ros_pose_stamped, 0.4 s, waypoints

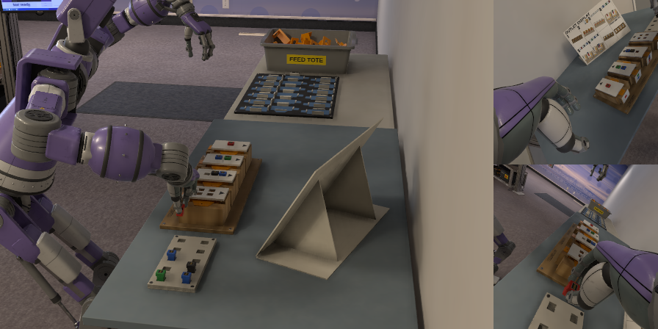R 375 -364 116, -2 17 -98, 24 96 16, 13, tips 15 33 124, 23 61 125, 6 61 125, -10 42 56. L 425 358 317, 0 0 -100, -77 64 0, 48, tips 15 -15 125, 24 -78 125, 6 -79 125, -10 -40 67. Base. Camera 441 -1828 843, 6 92 -39, 100 -7 0
right_pose: {position: {x: 0.3752, y: -0.3641, z: 0.1158}, orientation: {x: -0.121, y: -0.989, z: -0.084, w: 0.023}}
right_gripper: {position: 0.0128}
right_thumb: {thumb_x: 0.0152, thumb_y: 0.0328, thumb_z: 0.1240}
right_index: {index_x: 0.0233, index_y: 0.0606, index_z: 0.1249}
right_middle: {middle_x: 0.0065, middle_y: 0.0605, middle_z: 0.1247}
right_ring: {ring_x: -0.0100, ring_y: 0.0423, ring_z: 0.0563}
left_pose: {position: {x: 0.4250, y: 0.3579, z: 0.3169}, orientation: {x: -0.423, y: 0.906, z: 0.001, w: 0.000}}
left_gripper: {position: 0.0484}
left_thumb: {thumb_x: 0.0146, thumb_y: -0.0151, thumb_z: 0.1247}
left_index: {index_x: 0.0237, index_y: -0.0784, index_z: 0.1252}
left_middle: {middle_x: 0.0062, middle_y: -0.0786, middle_z: 0.1252}
left_ring: {ring_x: -0.0100, ring_y: -0.0401, ring_z: 0.0666}
base: {forward: 0.0000, left: 0.0000, turn_left: 0.000}

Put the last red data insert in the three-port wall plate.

right_pose: {position: {x: 0.4145, y: -0.2164, z: 0.1298}, orientation: {x: -0.125, y: -0.982, z: -0.132, w: 0.058}}
right_gripper: {position: 0.0000}
right_thumb: {thumb_x: 0.0160, thumb_y: 0.0432, thumb_z: 0.1211}
right_index: {index_x: 0.0225, index_y: 0.0556, index_z: 0.1233}
right_middle: {middle_x: 0.0061, middle_y: 0.0555, middle_z: 0.1225}
right_ring: {ring_x: -0.0099, ring_y: 0.0415, ring_z: 0.0569}
left_pose: {position: {x: 0.4252, y: 0.3578, z: 0.3169}, orientation: {x: -0.423, y: 0.906, z: 0.000, w: 0.000}}
left_thumb: {thumb_x: 0.0145, thumb_y: -0.0152, thumb_z: 0.1247}
left_index: {index_x: 0.0238, index_y: -0.0786, index_z: 0.1252}
left_ring: {ring_x: -0.0100, ring_y: -0.0401, ring_z: 0.0667}
